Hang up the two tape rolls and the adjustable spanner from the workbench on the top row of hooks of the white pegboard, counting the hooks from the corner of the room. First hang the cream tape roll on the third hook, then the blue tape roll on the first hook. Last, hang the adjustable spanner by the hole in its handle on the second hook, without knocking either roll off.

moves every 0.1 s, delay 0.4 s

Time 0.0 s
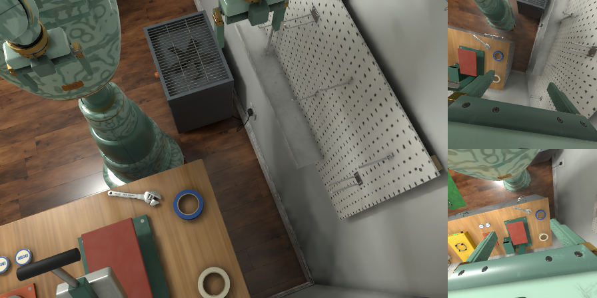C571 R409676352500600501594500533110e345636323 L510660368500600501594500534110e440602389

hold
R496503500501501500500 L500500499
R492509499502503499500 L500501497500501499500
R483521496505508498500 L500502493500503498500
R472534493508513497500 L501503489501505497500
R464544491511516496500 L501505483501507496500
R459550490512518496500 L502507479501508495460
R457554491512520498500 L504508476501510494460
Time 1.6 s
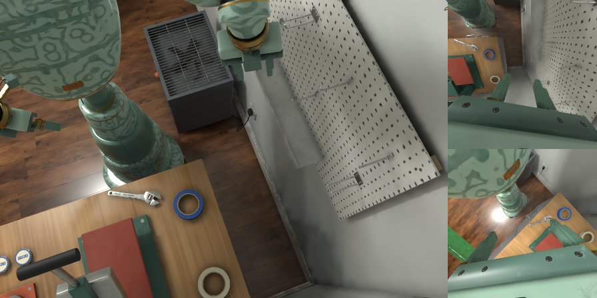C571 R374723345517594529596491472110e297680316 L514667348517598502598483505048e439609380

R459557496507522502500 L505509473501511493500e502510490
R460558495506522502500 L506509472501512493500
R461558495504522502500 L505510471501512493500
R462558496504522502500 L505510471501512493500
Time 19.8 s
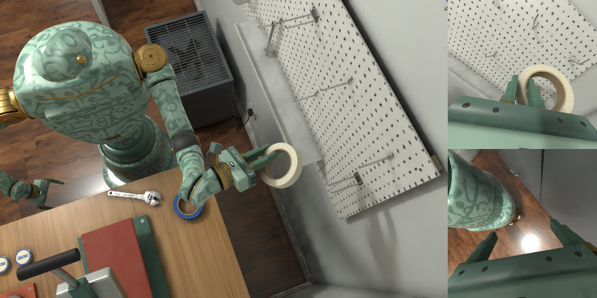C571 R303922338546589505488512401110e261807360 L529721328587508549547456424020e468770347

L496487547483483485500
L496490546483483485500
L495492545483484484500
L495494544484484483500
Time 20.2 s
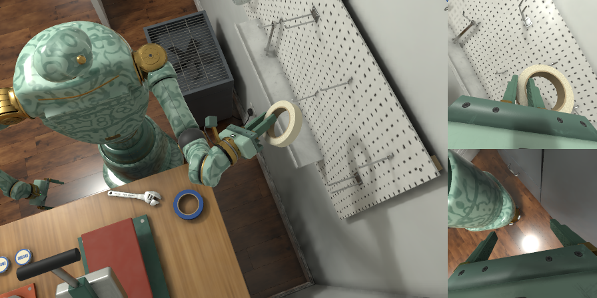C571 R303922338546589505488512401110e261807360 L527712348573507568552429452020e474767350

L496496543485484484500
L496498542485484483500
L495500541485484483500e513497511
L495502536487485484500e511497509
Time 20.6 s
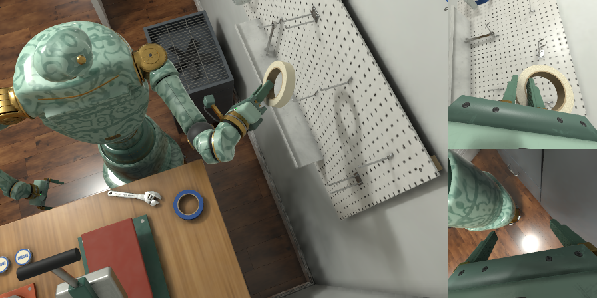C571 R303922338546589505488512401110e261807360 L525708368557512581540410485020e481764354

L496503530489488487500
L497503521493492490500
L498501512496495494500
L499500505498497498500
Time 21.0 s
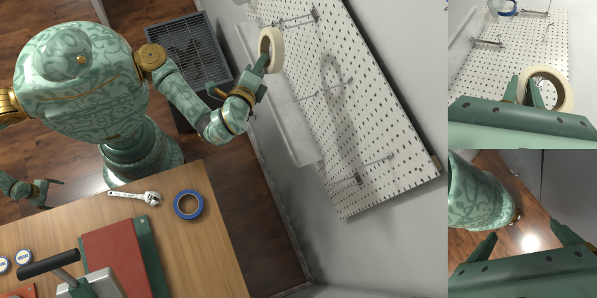C571 R303922338546589505488512401110e262807361 L524707386541519589516402513020e488763359

L499500502
L500500501500500500500
hold
L500499501
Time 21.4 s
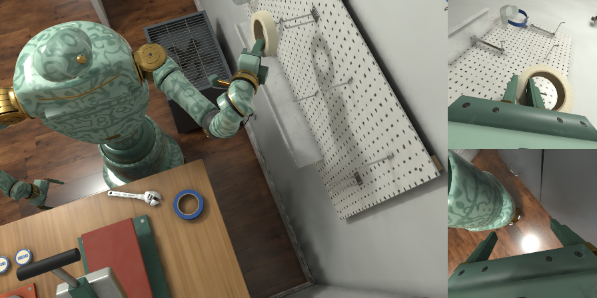C571 R303922338546589505488512401110e261807360 L522708396532524592498403526020e492763362

hold
hold
hold
L503499501500500499500
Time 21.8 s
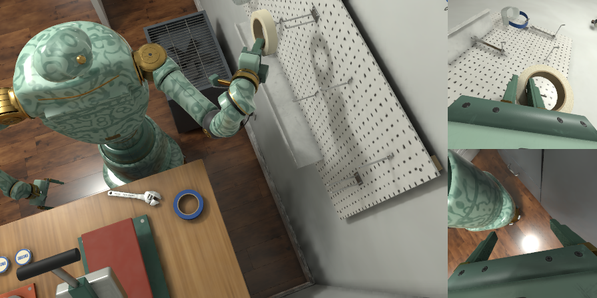C571 R303922338546589505488512401110e261807360 L522708396531525592497404527020e492762362

L508499503
L515499505e503500504
L522499507501501499500e507498507
L528499509
L531500512
L532500513
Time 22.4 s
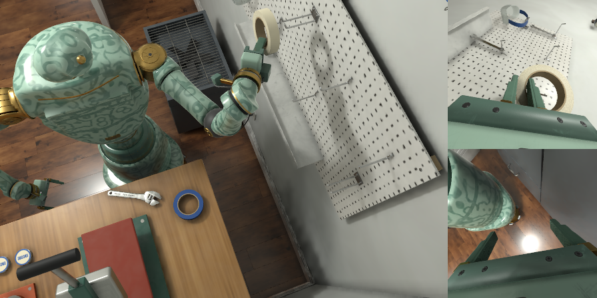C571 R303922338546589505488512401110e261807360 L524708397531524592497404527020e493762363

L531501511e510495513
L523508508e507502508
L514515505
L506515502
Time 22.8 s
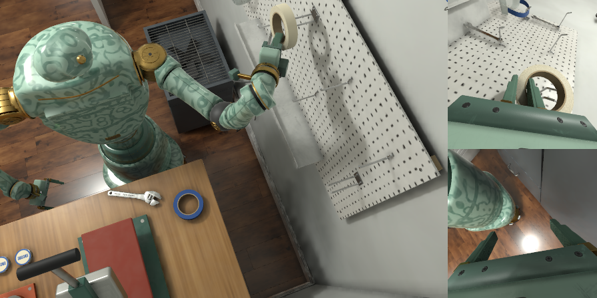C571 R303922338546589505488512401110e262807361 L535708400532523592496403526020e498761369

L501512501
L499508500
hold
L500501500
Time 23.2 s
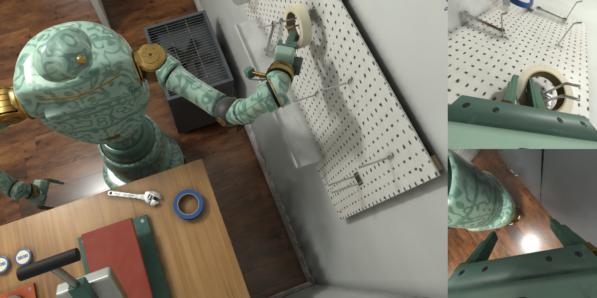C571 R303922338546589505488512401110e261807360 L545712404532523592496403526020e501762373

hold
hold
hold
L500500500500500500520
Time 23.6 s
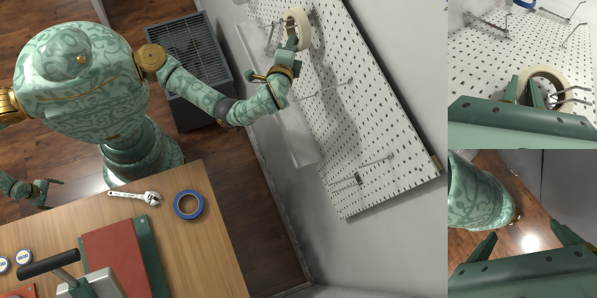C571 R303922338546589505488512401110e261807360 L545715404532523592496404526020e502766374

hold
hold
hold
L498499500
L495499499
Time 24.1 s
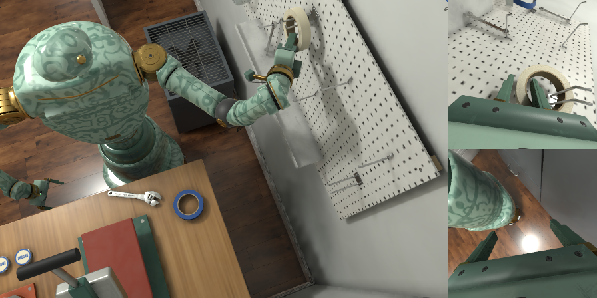C571 R303922338546589505488512401110e261807360 L546715404532523592496404526040e502766374

L489500497
L482500494
L472499490
L460499486
L455502482499502499500
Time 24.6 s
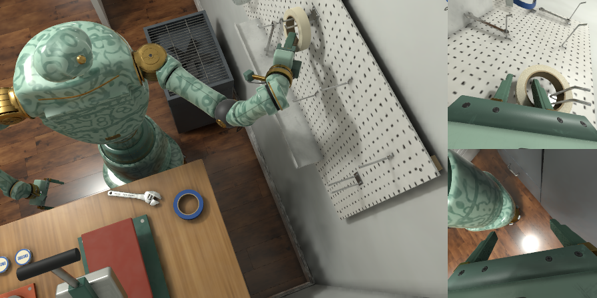C571 R303922338546589505488512401110e261807360 L545715404532523592496404526040e501766373

L459506477499506498500
L471513472499513497500
L487519468500520496500
L497523465501525496500
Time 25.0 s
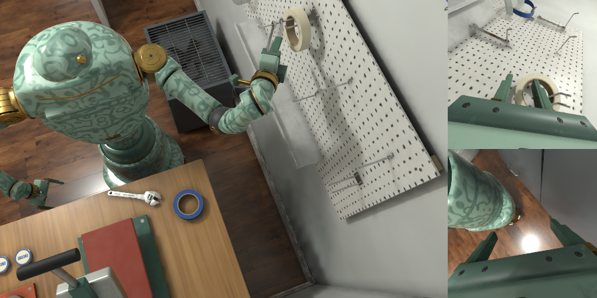C571 R303922338546589505488512401110e261807360 L533715399533523592496403526040e495769366

L500523463502527497500
L498523461503528498500
L496522461505528499500
L494522461507527500500
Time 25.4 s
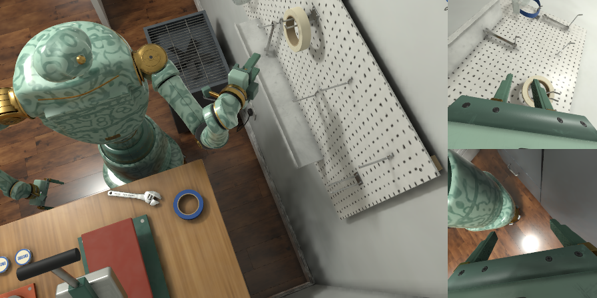C571 R303922338546589505488512401110e261807360 L521720388550522583497404527040e485777358

L492523461508527501500
L489523462509526502500
L487525462511526502500
L485525463512525503505
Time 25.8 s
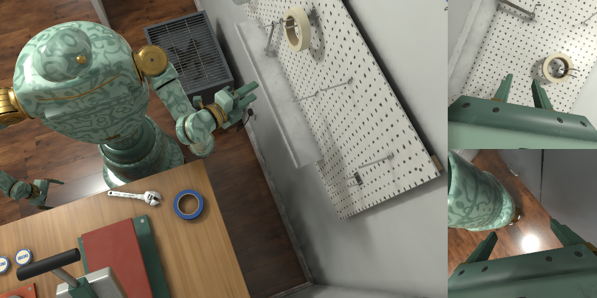C571 R303922338546589505488512401110e261807360 L520730371580517557504403522040e478790357

L482527464513524503500
L479527466513524503500e478524507
L478528468514524503500e477523508
L476529470515524503500
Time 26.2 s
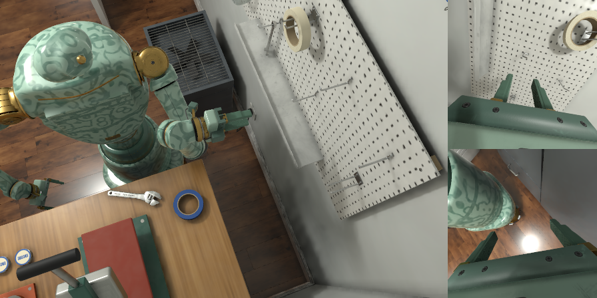C571 R303922338546589505488512401110e261807360 L515741355596513524512401505040e471802360

L475530472516523502500
L473531473517522502500
L472531476517522502500
L471532478517522502500
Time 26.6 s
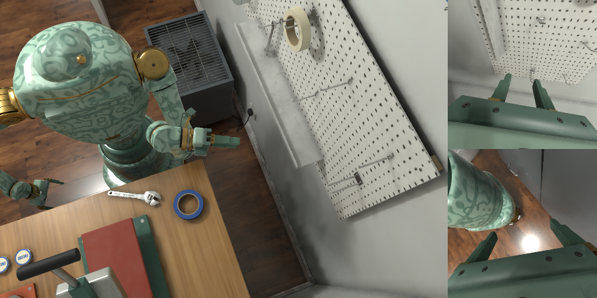C571 R303922338546589505488512401110e261807360 L506753340598516491514403480045e463812363

L471532481518522501500
L471532482518521500500
L470532484518521500500
L470533486519521500500e475512512
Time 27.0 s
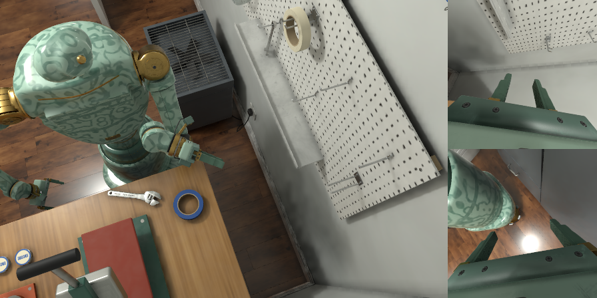C571 R303922338546589505488512401110e261807360 L494766328590524464505412453045e456820368

L471533489519520499500e473511512
L472532490519520498500
L473533491519521498500
L474533492519521497500
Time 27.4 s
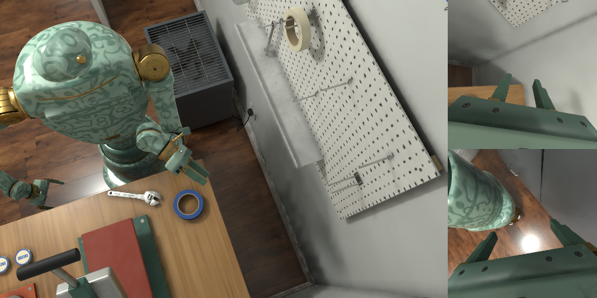C571 R303922338546589505488512401110e261807360 L483778321577535447490425435045e449827374

L475533493519520497500
L477533494519520497500
L479533494518520496500e499504509
L481534494519521495500e503504509
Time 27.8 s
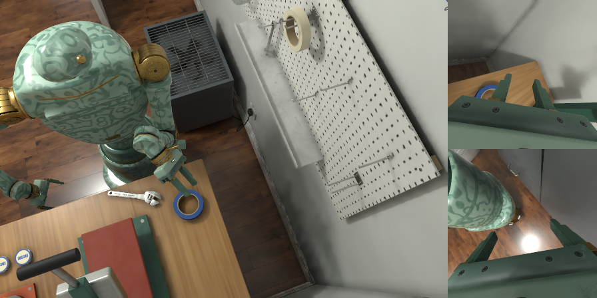C571 R303922338546589505488512401110e261807360 L471792316561550438466446423045e440831379

L483534495518521495500e503503506
L485533496517520496500e504503505
L489529496515517497500
L493521497511513498500
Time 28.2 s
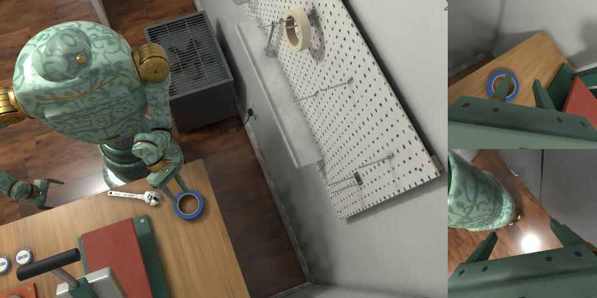C571 R303922338546589505488512401110e261807360 L459809313543567439438473427045e437833384

L496514498507508499500
L498507499503504499500
L499503500501502499500
hold
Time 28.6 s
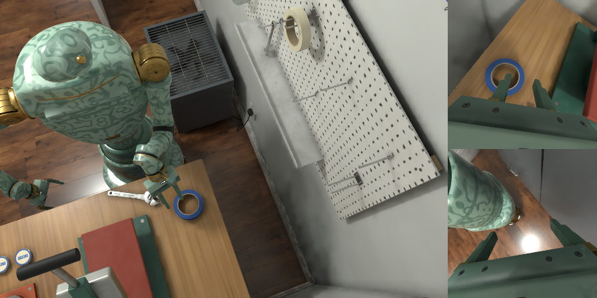C571 R303922338546589505488512401110e261807360 L453823311531579447418495444045e439835386

hold
hold
hold
L501505499
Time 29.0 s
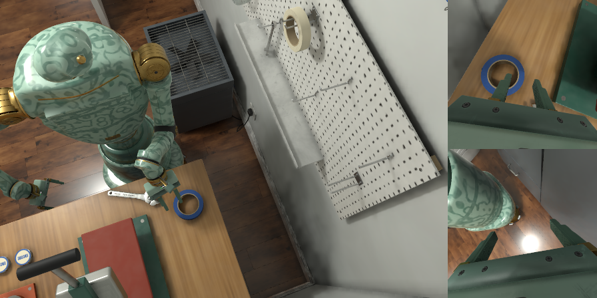C571 R303922338546589505488512401110e261807360 L451827311528582450413500450045e440835386

L502512498
L505522497501500500500
L506528495
L505527494
L503522495
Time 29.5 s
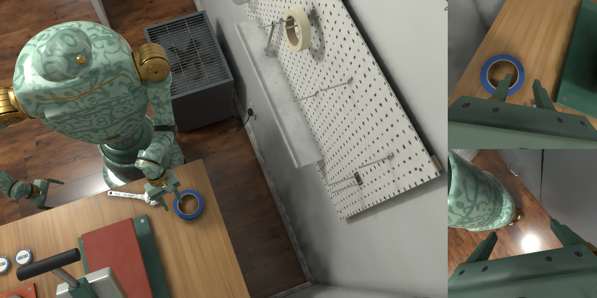C571 R303922338546589505488512401110e261807360 L451828310528582450413500451045e440835387

L502514497
L502508498
hold
L500501500
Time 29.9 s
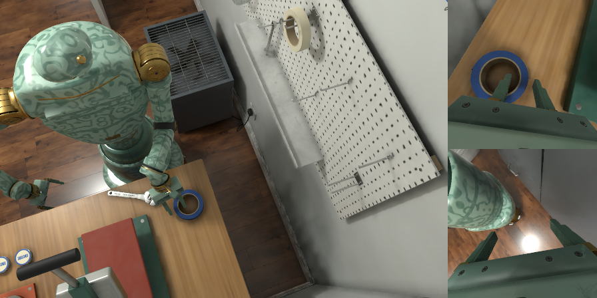C571 R303922338546589505488512401110e261807360 L454839308528582450413500451045e438837392

hold
L500500501500500500460
L500499501500500500460
L500499500500500500460
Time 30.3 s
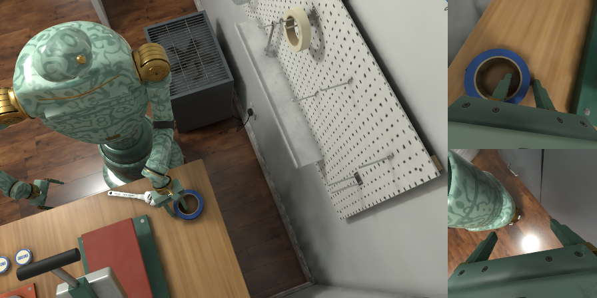C571 R303922338546589505488512401110e261807360 L454843307528582450413500451045e438838394

L500499500500500500490
L500496500500500500490
L500489500500500500490
L500479500
L500468501
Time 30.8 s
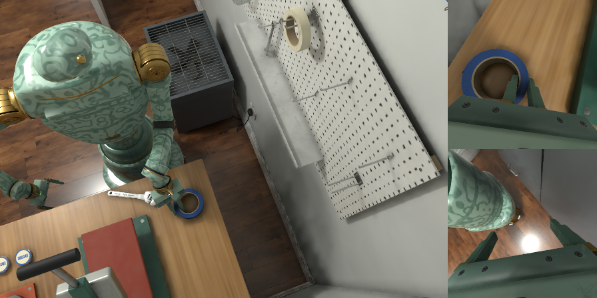C571 R303922338546589505488512401110e261807360 L454843307528582450413500451020e438838394

L500467501e513491480
L500474500
L500485500
L500493500
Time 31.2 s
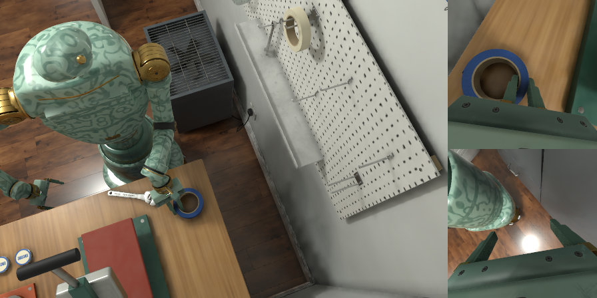C571 R303922338546589505488512401110e261807360 L454838307528582450413500451020e439837391

hold
hold
hold
R500498500 L499498501
